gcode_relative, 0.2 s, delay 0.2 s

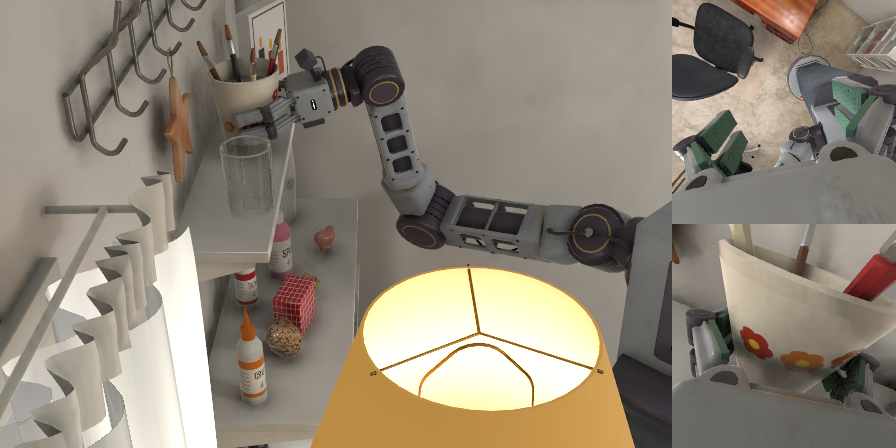R 487 -679 365, 81 -56 -19, -56 -83 2, 98. L 334 254 376, 0 0 -100, 0 -100 0, 112. Camera 1270 422 934, -57 -65 -50, -73 68 -4

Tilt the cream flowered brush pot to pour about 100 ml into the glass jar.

T1 G91 G1 X1.3 Y15.6 Z5.4 A-0.2 B2.3 C0.9 S79.9
